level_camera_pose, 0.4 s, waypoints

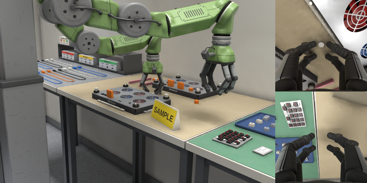R 271 253 981, 0 100 0, -66 0 75, 29, tips 18 -23 146, 18 23 147, -18 23 147, -18 -23 147. L 71 366 1366, 0 100 5, -100 0 -2, 22, tips 18 19 147, 18 -19 147, -18 -19 147, -18 19 146. Base. Camera 382, 0 26 97, 100 -1 0
R568563495500600500434500575029t500500500i500500500m500500500r500500500 L518592591500600505400500498022t500500500i500500500m500500500r500500500 B500500500

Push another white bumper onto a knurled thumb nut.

R568563495499600500433500575029t500499500i500501500 L518592591500600506400500499012t500495500i500505500m500505500r500495500 B499500500
